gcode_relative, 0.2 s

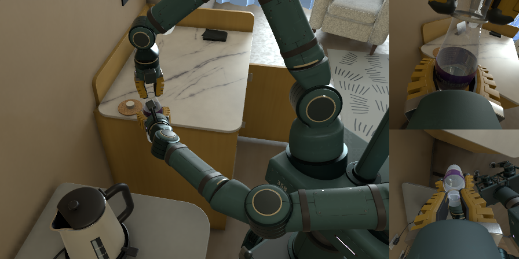R 359 -540 246, 0 0 -100, -94 33 0, 19. L 358 -544 150, -29 -92 -24, -95 30 0, 56. Camera 690 186 849, -40 -59 -70, -83 56 0

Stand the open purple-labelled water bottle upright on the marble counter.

T1 G91 G1 X0.0 Y0.0 Z0.0 A0.0 B0.0 C0.0 S6.5
T2 G91 G1 X0.6 Y-0.3 Z0.9 A-0.2 B0.0 C0.0 S75.2
